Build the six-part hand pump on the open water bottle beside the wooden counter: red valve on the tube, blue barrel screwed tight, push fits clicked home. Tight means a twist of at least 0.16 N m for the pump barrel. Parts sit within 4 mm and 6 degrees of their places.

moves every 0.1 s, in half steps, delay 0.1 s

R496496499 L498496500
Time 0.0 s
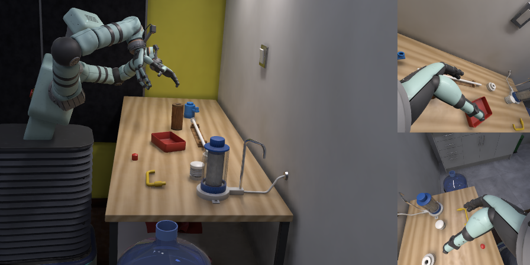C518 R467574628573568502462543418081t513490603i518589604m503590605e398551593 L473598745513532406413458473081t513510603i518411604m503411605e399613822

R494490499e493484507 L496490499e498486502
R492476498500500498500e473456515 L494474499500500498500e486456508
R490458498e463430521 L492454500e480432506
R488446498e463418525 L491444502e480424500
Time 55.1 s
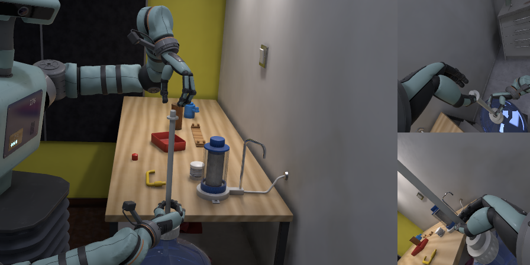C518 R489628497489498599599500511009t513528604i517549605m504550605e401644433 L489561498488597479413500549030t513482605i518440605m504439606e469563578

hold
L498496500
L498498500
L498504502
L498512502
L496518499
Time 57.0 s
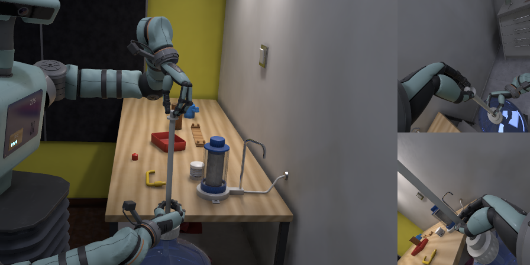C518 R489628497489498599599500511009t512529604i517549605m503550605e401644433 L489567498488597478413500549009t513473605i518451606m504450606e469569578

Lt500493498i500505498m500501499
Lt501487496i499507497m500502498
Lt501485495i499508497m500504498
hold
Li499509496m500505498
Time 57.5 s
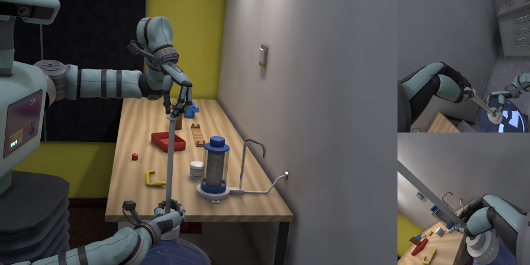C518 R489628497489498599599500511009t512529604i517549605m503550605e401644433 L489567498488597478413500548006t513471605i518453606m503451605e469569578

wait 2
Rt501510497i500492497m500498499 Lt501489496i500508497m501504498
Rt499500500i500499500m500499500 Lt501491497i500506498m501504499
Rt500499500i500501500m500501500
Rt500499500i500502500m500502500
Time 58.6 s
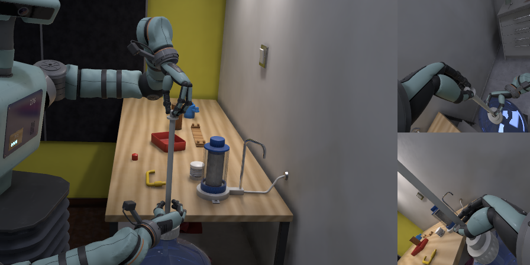C518 R489628497489498599599500511017t512524604i517553606m503554605e401644433 L489567498488597478413500549007t513471605i518453605m504451606e469569578

Rt501500500i500502500
R499496494t501496500i501506500m501505500 L498510500t501488496i500508497
R499496482t501492500i501509500m501509500 L498534500
R503494466 L496558501
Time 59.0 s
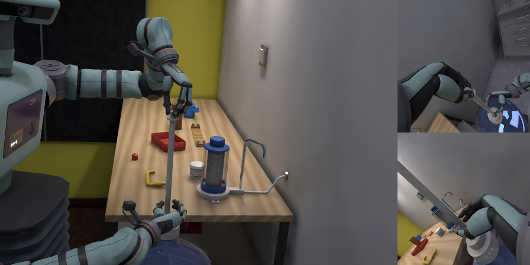C518 R490628497489498599599500511021t512523604i517556606m503556605e401644433 L489568498488597478413500548006t513471605i518453606m503452605e469570578

R504490448 L496576501m500505498e491572506
R505484444 L498588500e487584504
R504480448 L498590500e483582505
R503484466t500499500 L498590500e477580504
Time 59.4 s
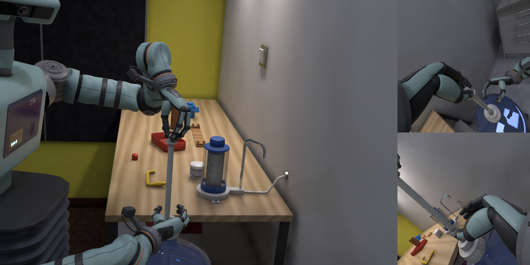C518 R491627486489498599599500511035t513516604i518563606m503564605e401642427 L489585498488597478413500549006t513471605i519454605m503452605e467584580

R501490486 L498588502e471578505
L496590501t501487496e469576504
L498590502i498508497e464572505
L498590502e462568505
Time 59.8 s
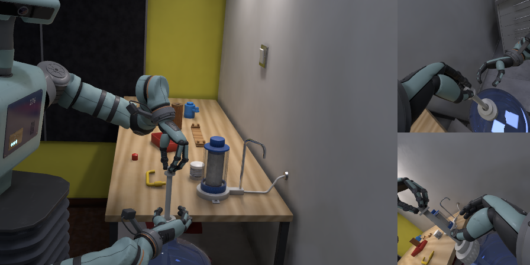C518 R491625482489498599599500511036t513515604i518563606m503564605e402641424 L489606498488597478413500549005t513471605i519454605m503452605e461601581

R498496502 L498590502e460564505
L498584500
L498574500
L498556502
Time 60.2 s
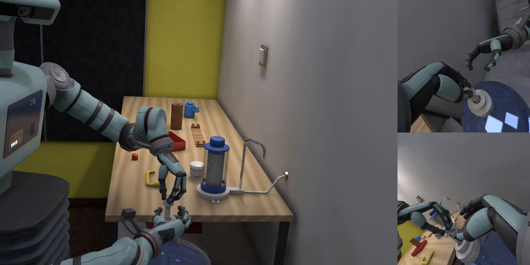C518 R491625482489498599599500511036t513515604i518563606m503564605e402641424 L489626498488597478413500549006t513471605i517453606m503452605e452615583

L498532502
L498512500
hold
L498502502
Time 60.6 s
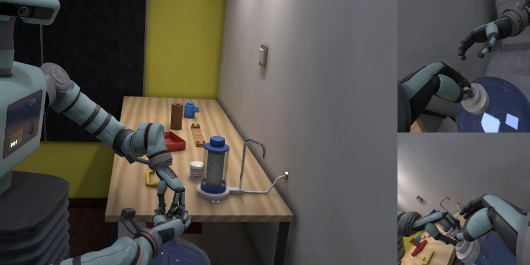C518 R491625482489498599599500511036t513515604i518563606m503564605e402641424 L489634498488597478413500549005t513471605i517453605m503452605e448620583

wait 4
R500498502
hold
hold
L498500500t500490497i500506498m501504498
L498498498t500497499i500502499m500501499
Lt500501500i500499500m500499500
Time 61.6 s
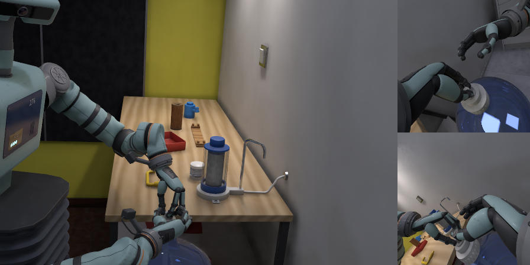C518 R491625482489498599599500511036t513515604i518563606m503564605e402641424 L489635498489597478413500549006t513471605i518453606m503452605e448620583

L496498497t500501500i500498500m500499500
Lt500501500i500498500m500498500
L498496500t500502500i500497500m500497500
R498496502 Lt500505500i499493500m500494500
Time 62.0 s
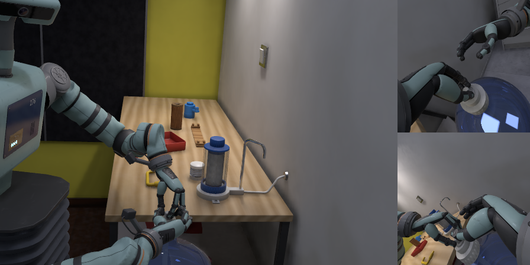C518 R491625482489498599599500511036t513515604i518563606m503564605e402641424 L489635497488597479413500549010t513473605i518451605m503449605e449620583

Lt500510500i500488500m500490500
Lt500508500
hold
Li500498500m501499500
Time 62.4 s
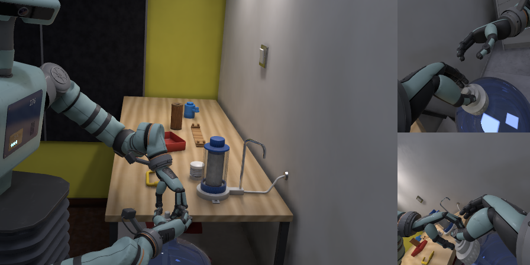C518 R491625482489498599599500511036t513515604i518563606m503564605e402641424 L489635497488597478413500549029t513481605i517440605m503440605e449620583

hold
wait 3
L499480504
L498462512500498500500i500499500m500499500
L490466541500488500500
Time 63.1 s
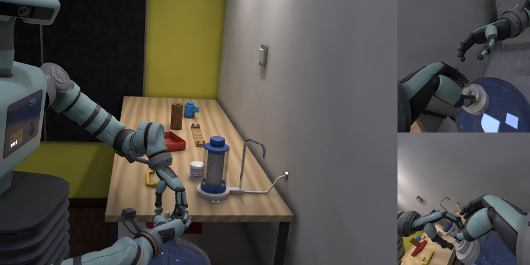C518 R491625482489498599599500511036t513515604i518563606m503564605e402641424 L489633498488597478413500548030t513482605i517439605m504440605e449619583

L486478573498478500500t500502500i500498500m500498500
L482494594496472499500
L480508604496470499500m500498500e442516578
L480516606498468500500i500499500e432516577
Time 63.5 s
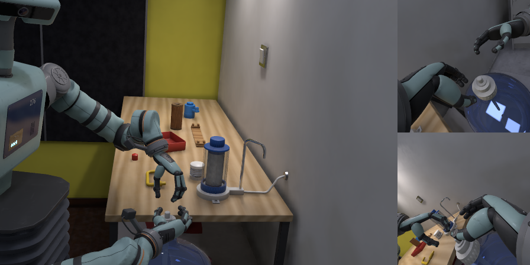C518 R491625482489498599599500511036t513515604i518563606m503564605e402641424 L487629511492597475406501535033t513483605i517437606m504438605e445618594

L484518607498468500500t500502500e428508576
L486518605498470500500m500499500e423502573
L488520606498470500500t500501500
L492522604498470500500
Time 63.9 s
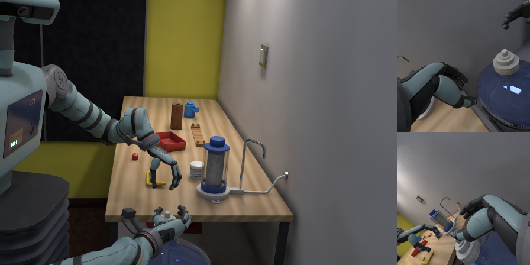C518 R491625482489498599599500511036t513515604i518563606m503564605e402641424 L484633535499596472401503512036t513485605i518437606m504436605e429620611

L494522605498472500500
L494524605498472500500
L494522605498472498500
L488520604498472498500
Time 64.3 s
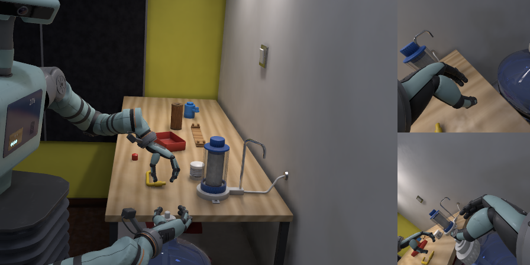C518 R491625482489498599599500511036t513515604i518563606m503564605e402641424 L483638558506595470401503490036t512485605i518437606m504436605e410617624

L482518603498472500500
L474514601500472500500
L469512600498472500500e416486512
L463510599498472500500e416488504
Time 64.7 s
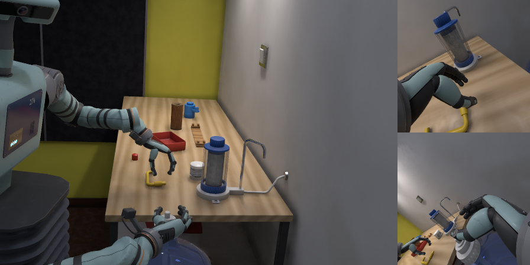C518 R491625482489498599599500511036t513515604i518563606m503564605e402641424 L479642581513594470405503469036t512485605i518437606m504436605e392612632

L459508596498472500500e418482503
L455506595498472498500
L451504594498470498500
L450502592498470500500
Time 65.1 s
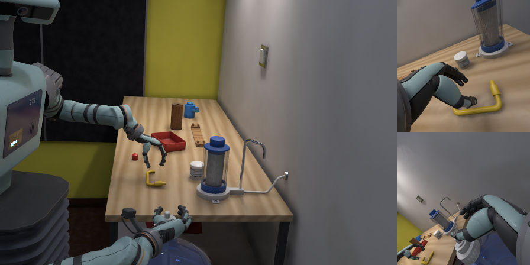C518 R491625482489498599599500511036t513515604i518563606m503564605e402641424 L471644603520593471413503450036t512485605i518437606m504436605e372608632

L448502592498470500500
L446500591498468500500
L444498591498466500500
L442496589498464500500
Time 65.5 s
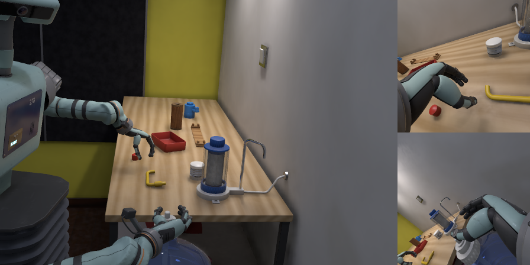C518 R491625482489498599599500511036t513515604i518563606m503564605e402641424 L460645624527593474427502431036t512485605i518437606m504436605e357604629

L443496585496464499500
L451496572496470499500
L463496556498478500500
L480498529500486500500
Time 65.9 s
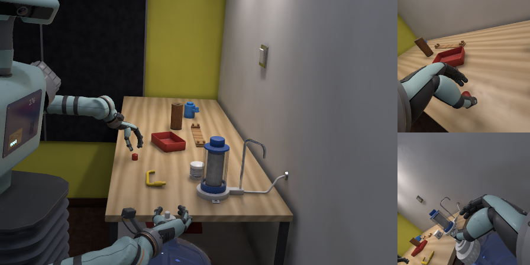C518 R491625482489498599599500511036t513515604i518563606m503564605e402641424 L449644643533592479447500416036t512485605i518437606m504436605e347601625

L493498507
hold
hold
hold
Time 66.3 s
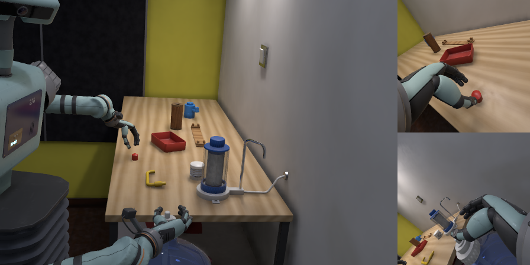C518 R491625482489498599599500511036t513515604i518563606m503564605e402641424 L446644647535592481452500412036t512485605i518437606m504436605e346601624

hold
L500496498
L501496496
hold
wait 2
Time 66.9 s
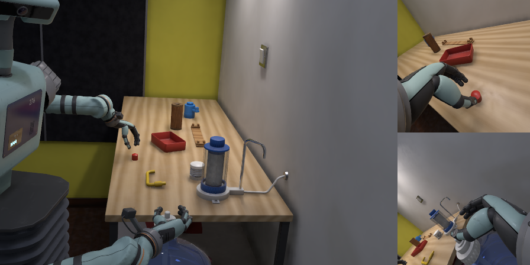C518 R491625482489498599599500511036t513515604i518563606m503564605e402641424 L447644647534592481452500412036t512485605i518437606m504436605e346602624

L501512496
L505526495
L505534495
L505534497t500498500i500502500m500502500
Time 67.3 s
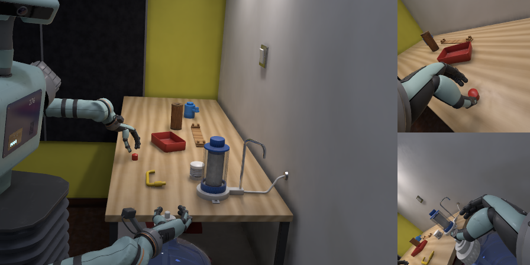C518 R491625482489498599599500511036t513515604i518563606m503564605e402641424 L447649646535592481452500412036t512485605i518437606m504436605e347604623

L505528497500502500500t500495499i500503499m500501500
L503520494t500498500i500502500m500502500
L501508496
L498500498
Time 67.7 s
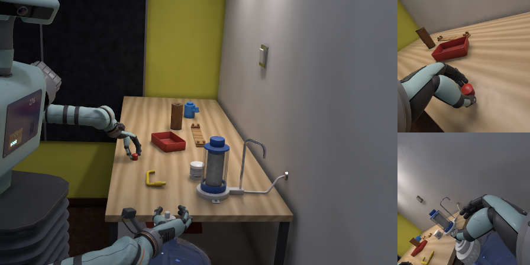C518 R491625482489498599599500511036t513515604i518563606m503564605e402641424 L449655646534592480451500413032t513482604i517439605m504438605e349609621

hold
Lt500497500i500503500m500502500
Lt500495500i500506500m500505500
Lt500495500
Lt500495500i500506500m500505500
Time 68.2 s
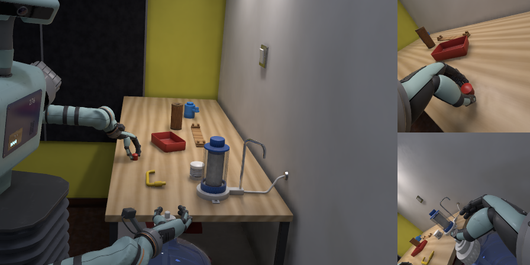C518 R491625482489498599599500511036t513515604i518563606m503564605e402641424 L449655646534592480451500413025t513480605i517443606m504441605e349609621

Lt500495500i500506500m500505500
Lt500500499i500501500m500505500
Lm500505500
Lt500494499i500505499m500500499
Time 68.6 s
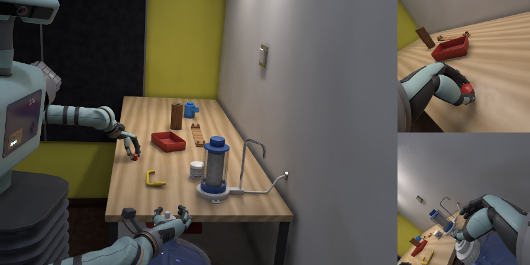C518 R491625482489498599599500511036t513515604i518563606m503564605e402641424 L449655646534592480451500413020t512479605i518446606m504446605e349609621

Lt501488498i500508498m500500499
hold
Lt501489497i500508498m500503499
Lt501489497
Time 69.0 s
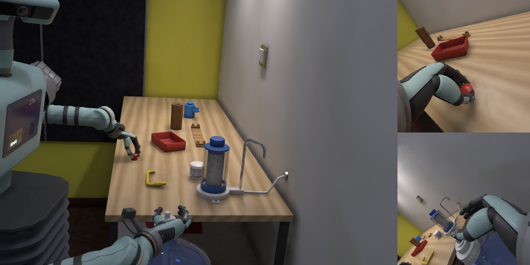C518 R491625482489498599599500511036t513515604i518563606m503564605e402641424 L449655646534592480451500413018t513477605i518447606m504446605e349609621

L498494500
L498484500i499509497
L498472500t501489497
L498452498t501488497
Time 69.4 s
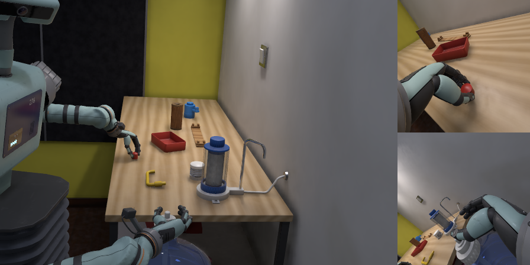C518 R491625482489498599599500511036t513515604i518563606m503564605e402641424 L449653646534592480451500413017t513476604i518447606m503446605e348608621

L498432498
L498430498i499509497m500504499
L498442500t502487497i499510497
L498466500t502486496
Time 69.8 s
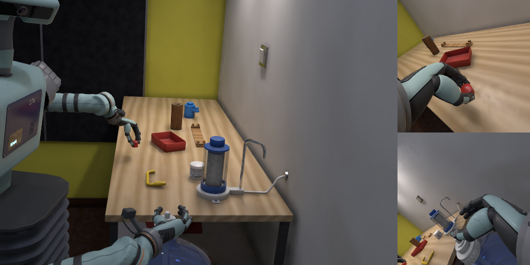C518 R491625482489498599599500511036t513515604i518563606m503564605e402641424 L449640646534592480451500413017t512477605i518447606m503446605e348601625

L498486498
hold
hold
Lt502486496i499511496
L501496496
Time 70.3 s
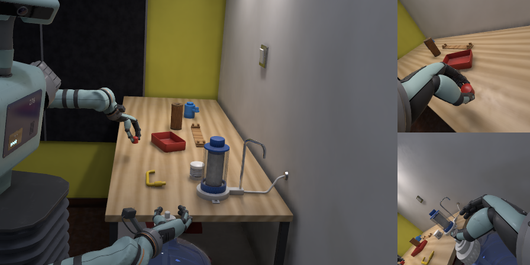C518 R491625482489498599599500511036t513515604i518563606m503564605e402641424 L449638646534592480451500413017t513476605i518447606m503446605e347598626

L514498478502506500500
L529500457502514500500
L545502437500522500500
L554502423500528500500
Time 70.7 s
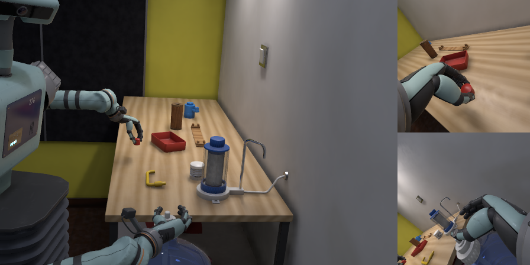C518 R491625482489498599599500511036t513515604i518563606m503564605e402641424 L452638641533592479447500415017t513476605i518447606m503447605e350599627

L555502417500528498500
L553500415500528498500
L552498412500526500500
L550498412500524500500
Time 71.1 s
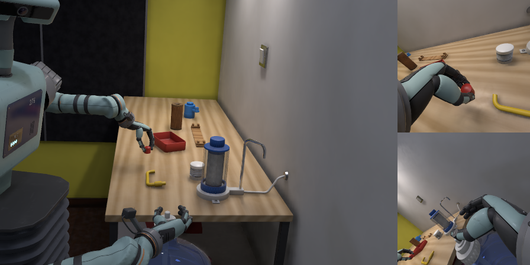C518 R491625482489498599599500511036t513515604i518563606m503564605e402641424 L464639623528592473430501428017t513476605i518447606m503447605e362602632

L546496409500524500500
L542494408500524500500
L541492406500522500500
L539490406500522500500
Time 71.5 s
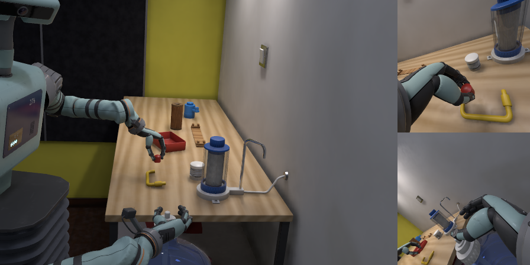C518 R491625482489498599599500511036t513515604i518563606m503564605e402641424 L475639603523593470418501442017t513476605i518447606m503447605e378606634

L533488404500522500500
L529488402500522500500
L523486401500522500500
L517482399498522500500
